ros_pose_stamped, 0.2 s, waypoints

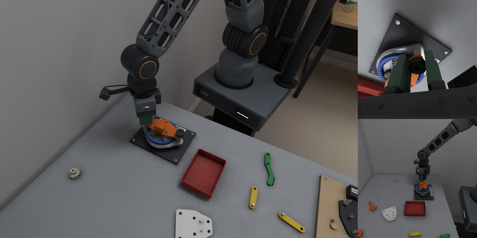R 465 -75 78, 0 0 -100, -55 -84 0, 25. Base. Camera 758 279 566, -54 -41 -74, -65 76 5
pose: {position: {x: 0.4651, y: -0.0749, z: 0.0778}, orientation: {x: -0.959, y: 0.285, z: 0.000, w: 0.000}}
gripper: {position: 0.0247}
base: {forward: 0.0000, left: 0.0000, turn_left: 0.000}

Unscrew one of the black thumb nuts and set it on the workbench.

pose: {position: {x: 0.4637, y: -0.0748, z: 0.0776}, orientation: {x: -0.999, y: 0.036, z: 0.000, w: 0.000}}
gripper: {position: 0.0149}
base: {forward: 0.0002, left: 0.0000, turn_left: 0.000}
